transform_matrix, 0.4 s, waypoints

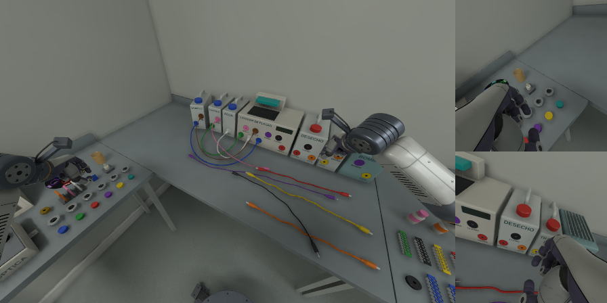R 531 -342 195, 19 22 -96, 74 -67 -1, 13, tips 17 28 106, 17 67 108, 6 44 74, -10 40 66, -21 39 60. L 453 462 167, 18 -23 -96, -78 -62 1, 13, tips 17 -27 106, 17 -67 108, 7 -43 74, -10 -40 66, -22 -39 60. Base. Head 0 43. Camera 133 0 580, 73 0 -68, 0 -100 0
right matrix: 0.642 0.742 0.191 0.531 0.709 -0.670 0.219 -0.342 0.291 -0.005 -0.957 0.195; gripper: 0.013; thumb: 0.017 0.028 0.106; index: 0.017 0.067 0.108; middle: 0.006 0.044 0.074; ring: -0.010 0.040 0.066; little: -0.021 0.039 0.060
left matrix: 0.595 -0.784 0.177 0.453 -0.749 -0.621 -0.232 0.462 0.292 0.006 -0.956 0.167; gripper: 0.013; thumb: 0.017 -0.027 0.106; index: 0.017 -0.067 0.108; middle: 0.007 -0.043 0.074; ring: -0.010 -0.040 0.066; little: -0.022 -0.039 0.060
base: 0.000 0.000 0.000
head: 0.000 0.750

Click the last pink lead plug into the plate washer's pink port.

right matrix: 0.643 0.742 0.190 0.531 0.710 -0.670 0.218 -0.342 0.289 -0.005 -0.957 0.196; thumb: 0.016 0.027 0.107; index: 0.017 0.066 0.108
left matrix: 0.594 -0.784 0.180 0.453 -0.749 -0.621 -0.233 0.462 0.294 0.004 -0.956 0.167; index: 0.018 -0.067 0.107; middle: 0.007 -0.044 0.074; little: -0.021 -0.039 0.060
base: -0.023 -0.040 -0.255
